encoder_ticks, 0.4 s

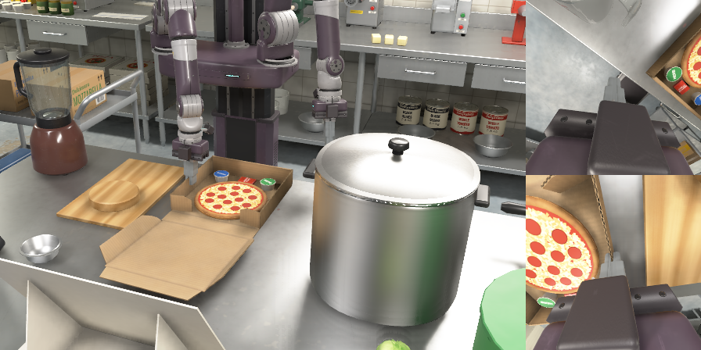R joints -34 59 18 81 -7 19 42, 432 52 902, 6 0 -100, -3 -100 0, 2. L joints 56 0 64 105 77 6 -107, 236 412 999, 17 9 -98, 43 -90 0, 0. Torso joints 859. Base. Camera 1798 748 1681, -84 -29 -45, -33 94 1
1662,2723,2252,2974,1971,2260,2527,2,2684,2052,2777,3238,2923,2111,833,0,859,0,0,2048

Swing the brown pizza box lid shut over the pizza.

1700,2687,2282,3028,1955,2212,2509,32,2684,2051,2777,3239,2923,2111,833,0,859,0,0,2048
